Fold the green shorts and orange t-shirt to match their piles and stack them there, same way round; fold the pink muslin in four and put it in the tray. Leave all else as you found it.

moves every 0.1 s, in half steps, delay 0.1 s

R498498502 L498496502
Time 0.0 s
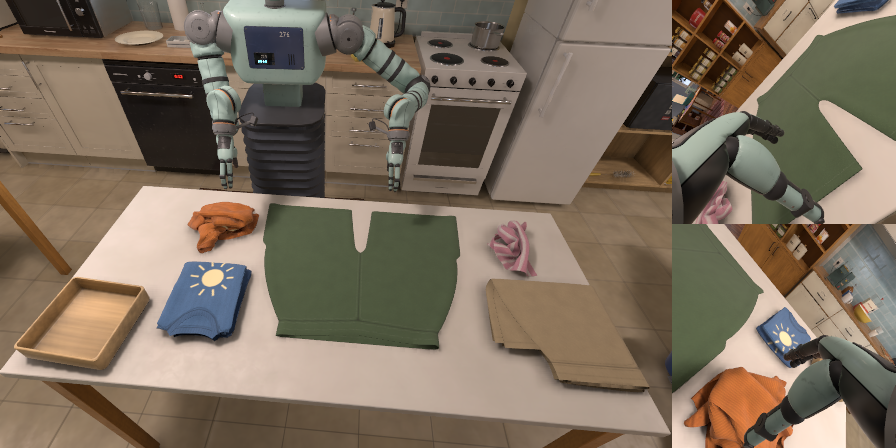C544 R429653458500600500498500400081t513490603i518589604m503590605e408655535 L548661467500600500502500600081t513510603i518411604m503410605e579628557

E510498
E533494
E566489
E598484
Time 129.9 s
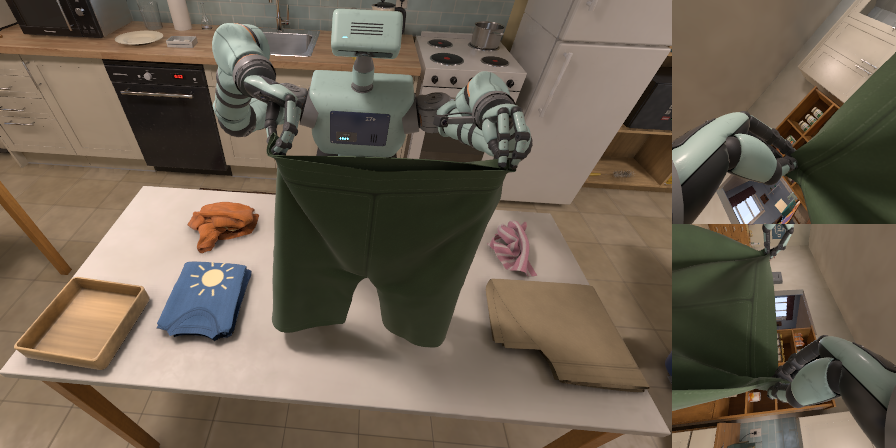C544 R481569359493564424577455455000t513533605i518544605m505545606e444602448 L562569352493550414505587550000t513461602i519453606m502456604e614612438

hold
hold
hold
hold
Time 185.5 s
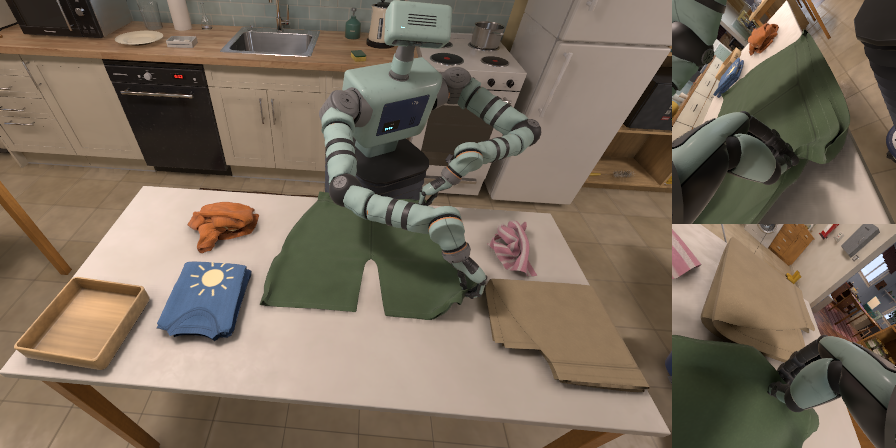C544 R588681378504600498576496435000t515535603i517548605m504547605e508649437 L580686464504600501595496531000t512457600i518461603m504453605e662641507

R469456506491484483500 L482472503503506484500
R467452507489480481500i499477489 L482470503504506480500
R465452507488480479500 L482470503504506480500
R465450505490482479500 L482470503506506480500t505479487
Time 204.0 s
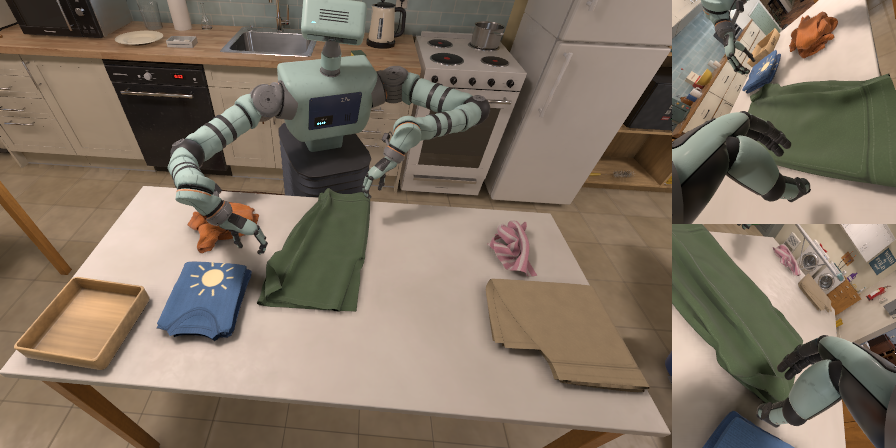C544 R450669401500600499598499481042t513512605i518567605m503567605e397643468 L536670462500600500578500563040t513487605i518434605m503434605e618627513

R506498500500504498500
R512502495498510496500
R520506493496516494500
R525506491494520492500
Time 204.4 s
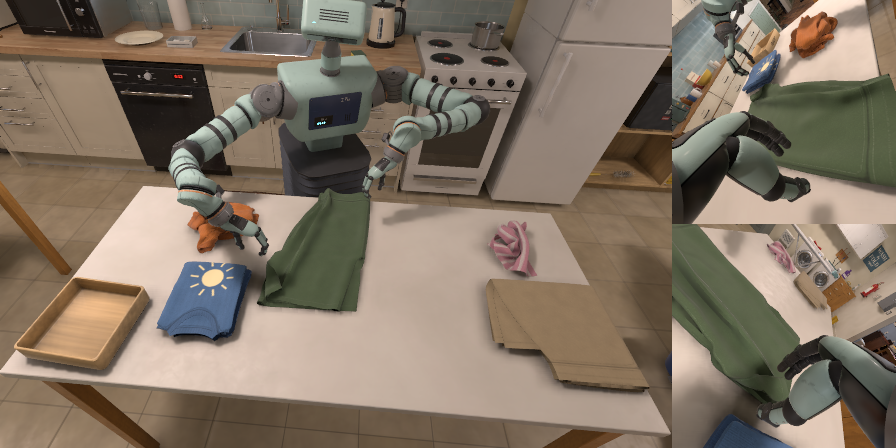C544 R452670400503600498596497474042t513512605i518567605m503567605e397644468 L536671462500600500578500563040t513487605i518434605m503434605e618627513

R529508488491524490500
R533510486491526488500
R533510486491526488500
R533512486491528488500
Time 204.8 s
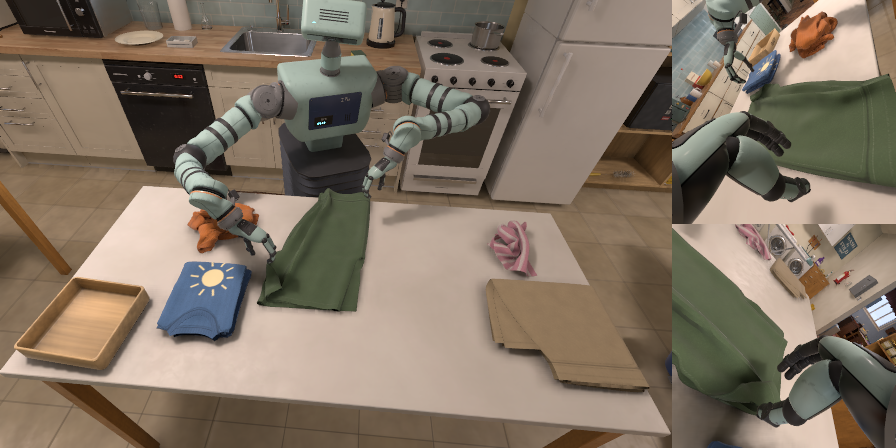C544 R459673396510599491589487456042t513512605i518567605m503567605e397649470 L536670462500600500578500563040t513487605i518434605m503434605e618627513

R533512486491528488500
R533512486491528488500
R533512486491526488500
R533512486491526488500
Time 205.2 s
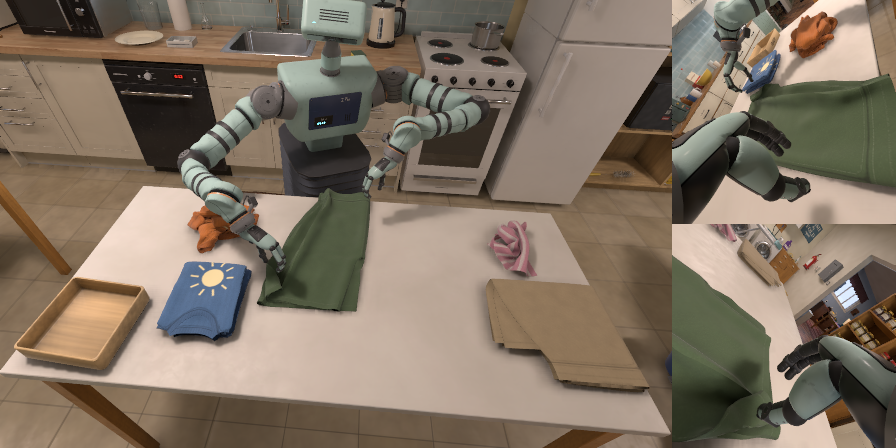C544 R466677392516597483577477440042t513512605i518567605m503567605e399654470 L536670462500600500578500563040t513487605i518434605m503434605e618627513

R535512486491528488500
R533512488491528488500
R531510488491524488500
R527508488491522490500
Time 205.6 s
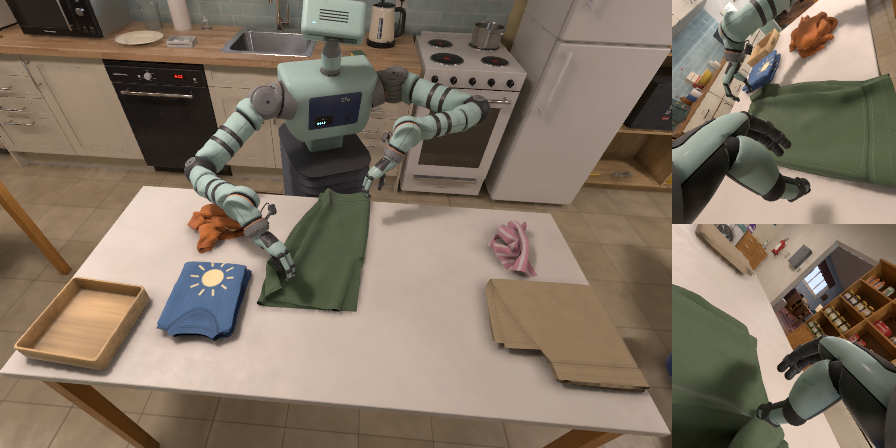C544 R474680388520594474561467427042t513512605i518567605m503567605e403661470 L536670462500600500578500563040t513487605i518434605m503434605e618627513

R522506493494518494500
R516502497496512496500
R508500500496506496500
hold
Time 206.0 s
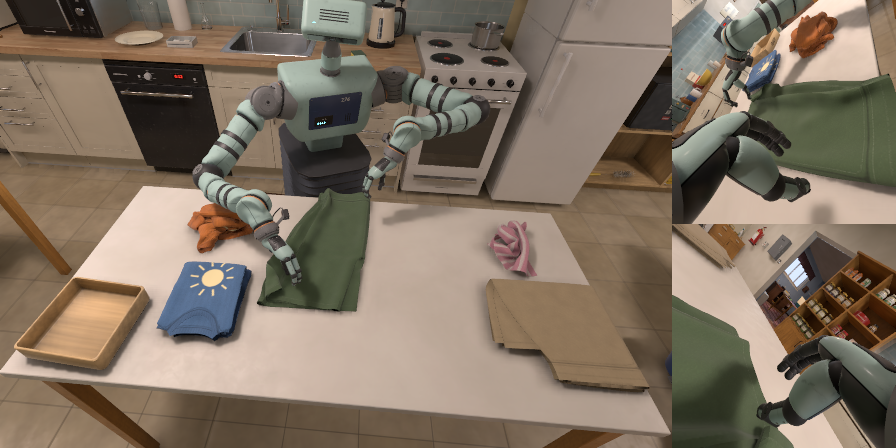C544 R477681387521593469552462423042t513512605i518567605m503567605e406665471 L536671462500600500578500563040t513487605i518434605m503434605e618627513

R500498502500500500500
hold
hold
R500502502
R500510502
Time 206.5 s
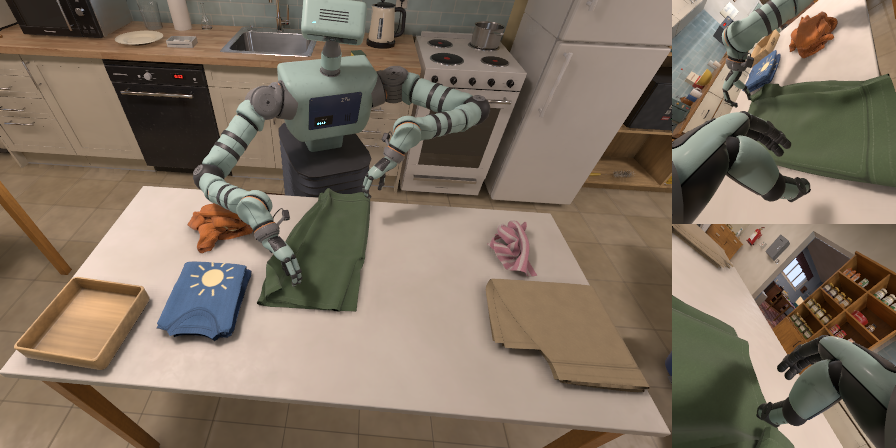C544 R477681386521593469552462423042t513512605i518567605m503567605e406665471 L536671462500600500578500563040t513487605i518434605m503434605e618627513

R500518500
R498522498
R496524496
R494524496
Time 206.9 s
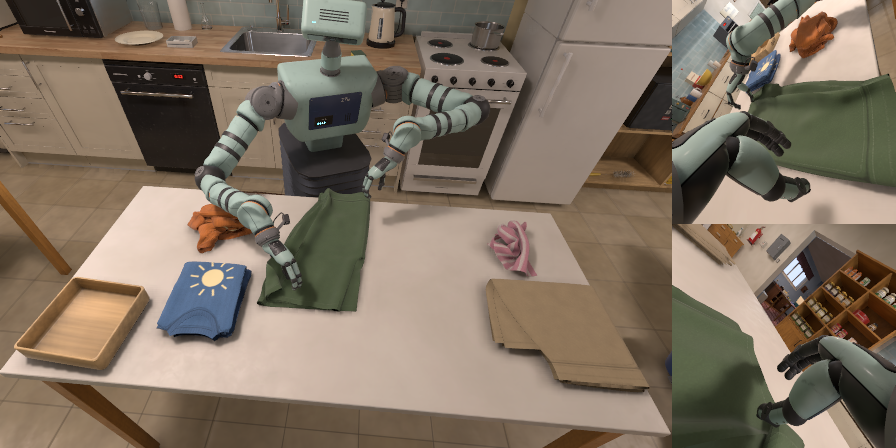C544 R477686386521593469552462423042t513512605i518567605m503567605e407668472 L536671462500600500578500563040t513487605i518434605m503434605e618627513

R494518494
R492510494
R490502493
R485498491
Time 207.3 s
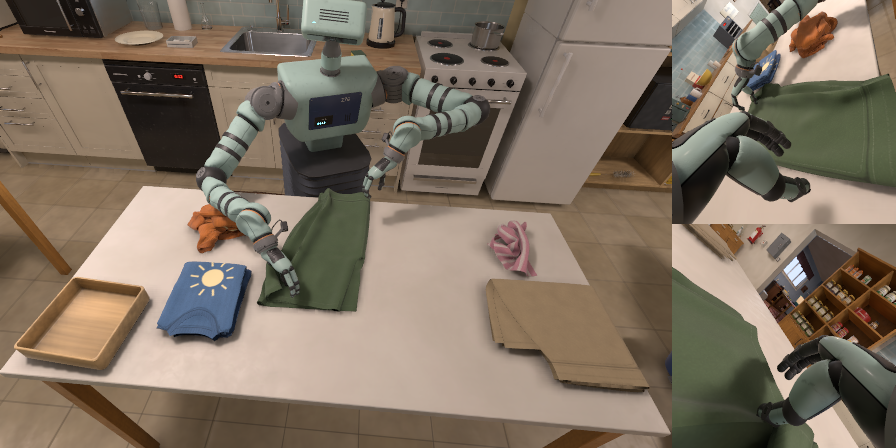C544 R475690384521593469552462423042t513512605i518567605m503567605e407668472 L536670462500600500578500563040t513487605i518434605m503434605e618627513

R481498489
R479496489
R475496487
R473496486
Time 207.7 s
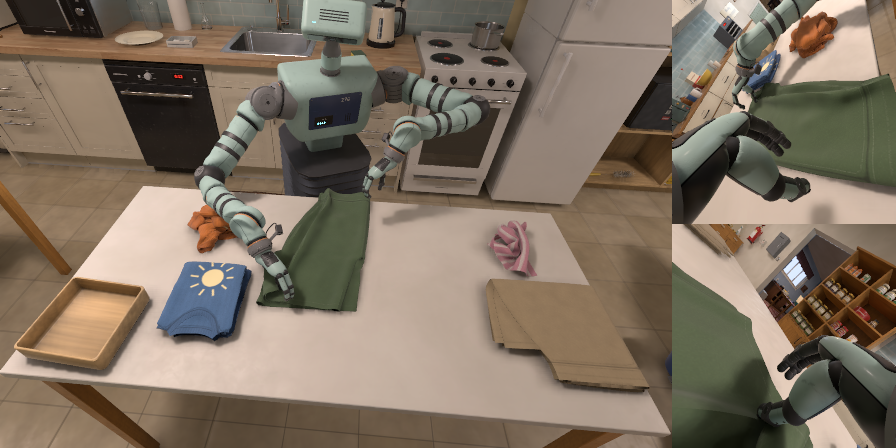C544 R471691381521593469552462423042t513512605i518567605m503567605e406666472 L536670462500600500578500563040t513487605i518434605m503434605e618627513

R473496486
R473496486
R473496486
R475496487
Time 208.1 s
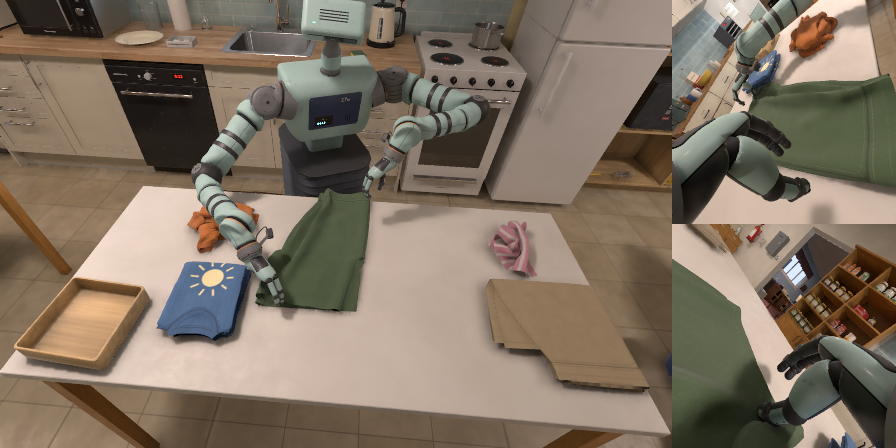C544 R465691377521593469552462423042t513512605i518567605m503567605e405664471 L536670462500600500578500563040t513487605i518434605m503434605e618627513

R475496487
R473496486
R473494486
R475492487
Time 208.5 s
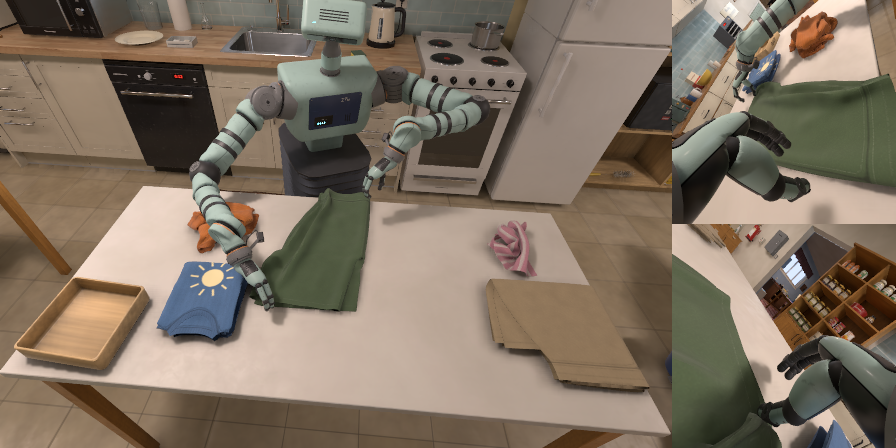C544 R459691374521593469552462423042t513512605i518567605m503567605e404662470 L536670462500600500578500563040t513487605i518434605m503434605e618627513

R481490491
R490488497
R494484500
R496478500
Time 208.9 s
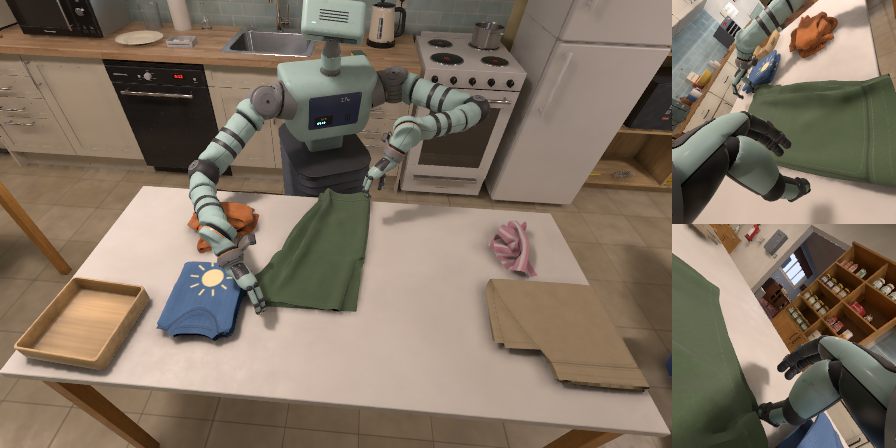C544 R455689371521593469552462423042t513512605i518567605m503567605e404660469 L536671462500600500578500563040t513487605i518434605m503434605e618627513

R498472500
R498468502
R498466502
R500466502
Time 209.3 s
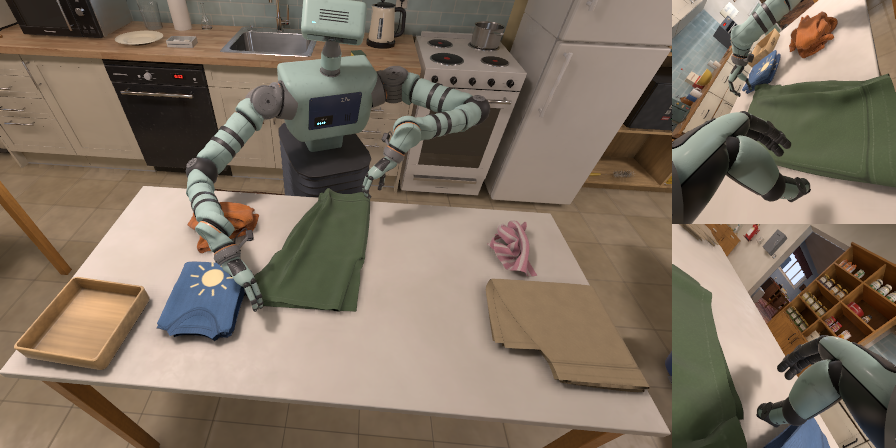C544 R454684371521593469552462423042t513512605i518567605m503567605e403658469 L536670462500600500578500563040t513487605i518434605m503434605e618627513

R502470502
R500478504
R500488504
hold
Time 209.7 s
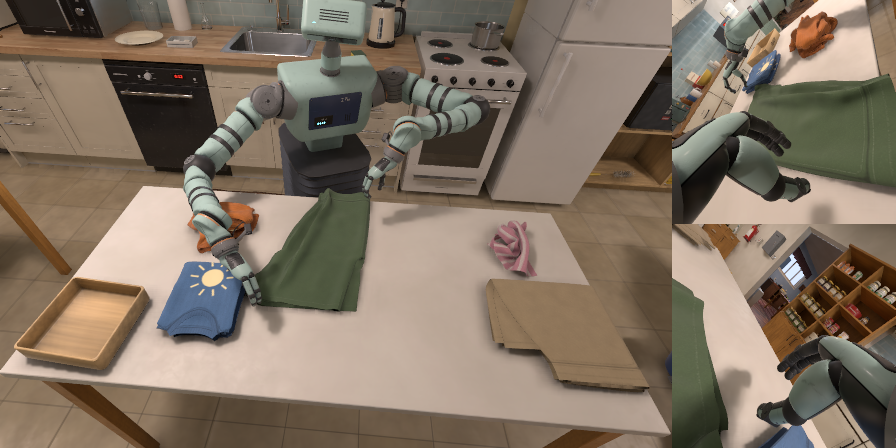C544 R454679371521593469552462423042t513512605i518567605m503567605e402656468 L536671462500600500578500563040t513487605i518434605m503434605e618627513

hold
R509486514 L514496495
R517476525 L529494488
R524464537 L545494483
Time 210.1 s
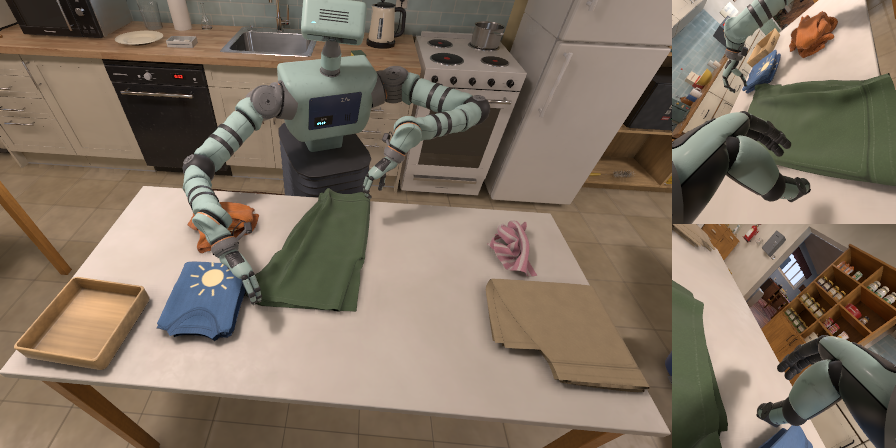C544 R455677373521593469552462423042t513512605i518567605m503567605e400655469 L537670461500600500578500563040t513487605i518434605m503434605e619627515

R533456548 L557492477
R539454556e486492509 L561492476
R542460560e490496509 L555494479498498500500
R544472562498498498500 L537496486494494502500
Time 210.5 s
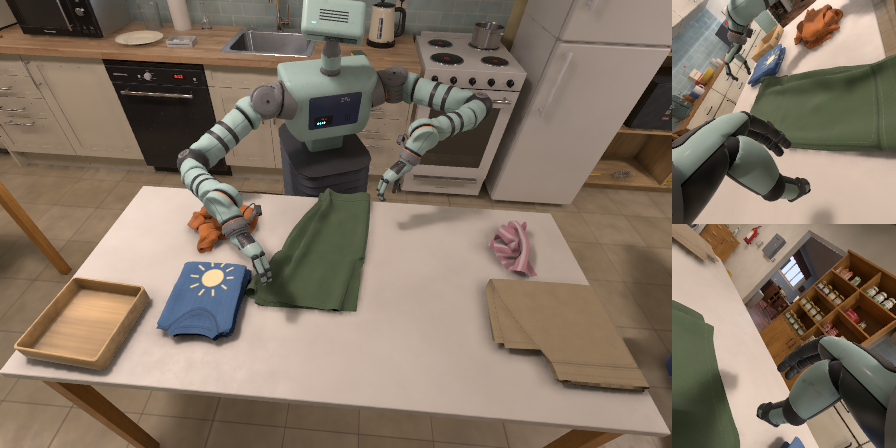C544 R462669383521593468552462423042t513512605i518567605m503567605e396652472 L549669456500600500578500563040t513487605i518434605m503434605e622626520

R546486563496496496500 L518496495490490505500
R546494563496494494500 L506498502486486507500
R546496563494492494500 L502498504483482511500
R546498561494492492500 L500498506481480511500
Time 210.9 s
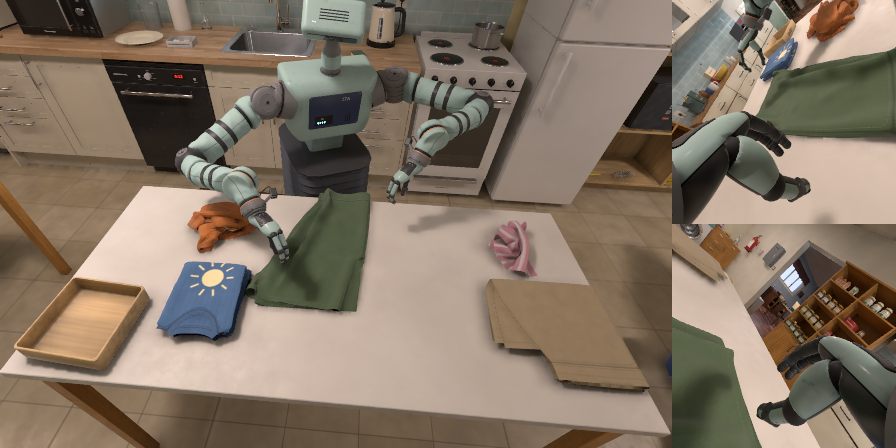C544 R472667396524591466553458426042t513512605i518567605m503567605e394656475 L553669454496600492572509569040t513487605i518434605m503434605e625628525

R546498561494492492500 L500498508481480511500
R546500563494490492500 L500500508481482511500
R546500563492492494500 L500500508481482513500
R548500561492492494500 L500500508481480513500
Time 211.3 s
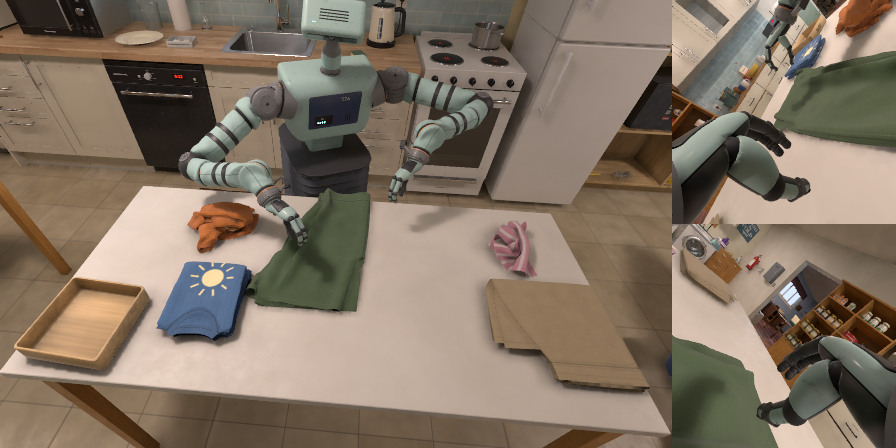C544 R482667410531587462555451432042t513512605i518567605m503567605e395663479 L553669455489597476560525576040t513487605i518434605m503434605e628633532

R548502561494492492500 L501500510481480511500
R548504561494492492500 L499500510481480511500
R548504561492492492500 L497502512481480511500
R550504561492490492500 L499502512479480511500
